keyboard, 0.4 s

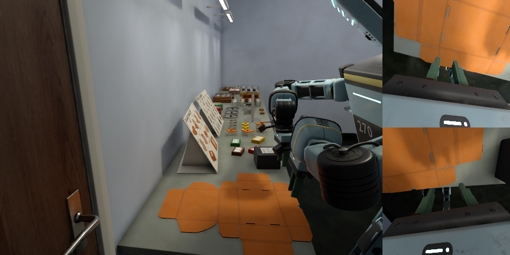R 354 436 1008, 0 100 -5, 6 5 100, 60. L 309 434 765, -17 99 3, 13 -1 99, 30. Base. Camera 552, -1 27 96, 100 4 0

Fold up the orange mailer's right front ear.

R> d1 f61 w11 L> d6 f65 w13
